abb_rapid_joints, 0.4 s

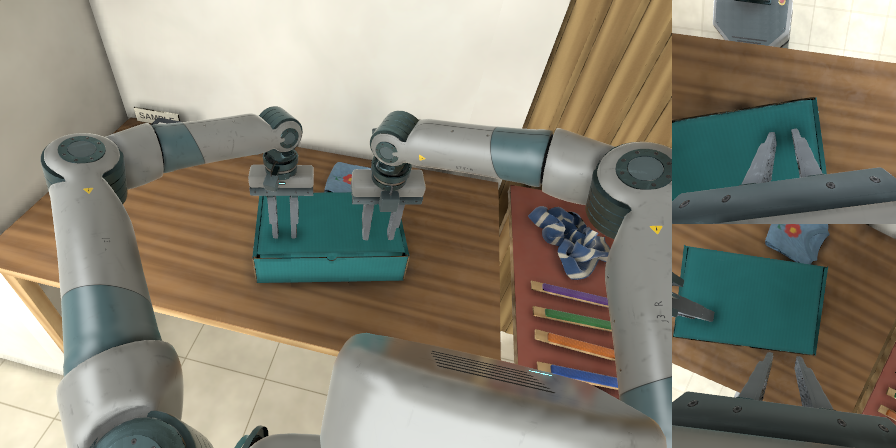R joints 109 2 -107 80 -75 73 59, 644 101 175, 13 4 -99, 27 -96 0, 41. L joints 102 44 -108 88 102 -82 57, 654 312 111, -6 -2 -100, -27 96 0, 30. Torso joints 648. Base. Camera -14 57 840, 70 14 -70, 23 -97 3
T_ROB_R: MoveAbsJ [108.8,1.5,-107.1,80.0,-75.4,73.4,59.4], vmax, fine, tool0;
T_ROB_R: g_MoveTo 40.8;
T_ROB_L: MoveAbsJ [102.0,43.8,-108.2,88.0,102.0,-82.5,57.1], vmax, fine, tool0;
T_ROB_L: g_MoveTo 29.7;
Set_torso [648.0];
Set_base [0.0,0.0,0.0];

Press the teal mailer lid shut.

T_ROB_L: MoveAbsJ [101.7,44.4,-108.5,90.1,99.7,-80.6,58.8], vmax, fine, tool0;
T_ROB_L: g_MoveTo 29.9;
Set_base [0.0,0.1,0.0];
